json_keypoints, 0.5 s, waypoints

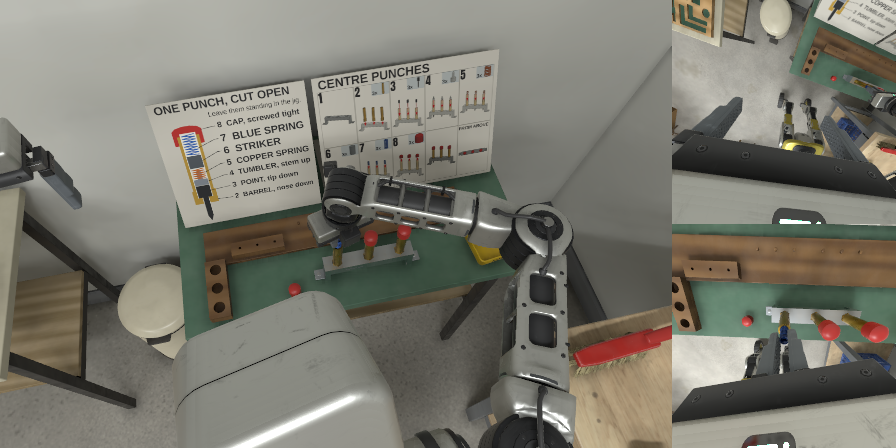R 488 -139 181, 10 2 -99, 15 -99 0, 12. L 472 254 540, 0 0 -100, 0 -100 0, 110. Base. Camera 102 -10 1024, 44 -14 -89, -31 -95 0
{"right": {"points": [475.9, -141.2, 300.5, 485.6, -123.3, 181.2, 490.5, -155.1, 181.2]}, "left": {"points": [472.2, 254.4, 659.8, 472.4, 189.5, 539.8, 472.3, 319.5, 539.8]}, "base": [0.0, 0.0, 0.000]}

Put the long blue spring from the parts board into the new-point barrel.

{"right": {"points": [492.6, -138.3, 300.0, 490.4, -124.5, 180.0, 494.7, -152.2, 180.0]}, "left": {"points": [472.0, 254.2, 660.1, 472.1, 189.2, 540.1, 472.0, 319.2, 540.1]}, "base": [0.1, 0.0, 0.000]}
